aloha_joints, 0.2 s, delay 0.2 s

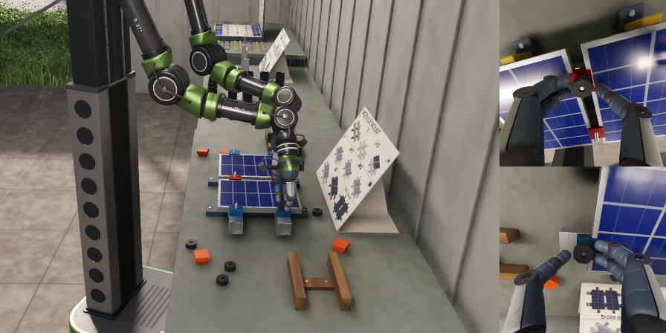R joints -11 17 66 -39 -72 -101, 586 -191 104, -1 0 -100, -50 86 1, 35, tips 0 -27 145, 12 26 147, -12 25 147. L joints -19 12 72 39 -73 101, 511 9 101, 0 1 -100, 2 -100 -1, 35, tips 0 27 145, 12 -25 146, -12 -25 146. Torso joints 837. Base. Camera 888 -1573 845, -26 87 -41, 95 31 5
[-0.323, 0.212, 1.253, 0.678, -1.275, 1.771, 0.27, 0.000, 0.027, 0.145, 0.012, -0.025, 0.146, -0.012, -0.025, 0.146, -0.190, 0.292, 1.150, -0.687, -1.260, -1.755, 0.28, 0.000, -0.027, 0.145, 0.012, 0.026, 0.147, -0.012, 0.025, 0.147, 0.837, 0.000, 0.000, 0.000]

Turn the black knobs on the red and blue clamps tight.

[-0.356, 0.134, 1.353, 0.546, -1.005, 2.210, 0.27, 0.000, 0.027, 0.145, 0.012, -0.025, 0.146, -0.012, -0.025, 0.146, -0.154, 0.207, 1.266, -0.551, -0.989, -2.203, 0.28, 0.000, -0.026, 0.146, 0.012, 0.026, 0.147, -0.012, 0.025, 0.147, 0.837, 0.000, 0.000, 0.000]
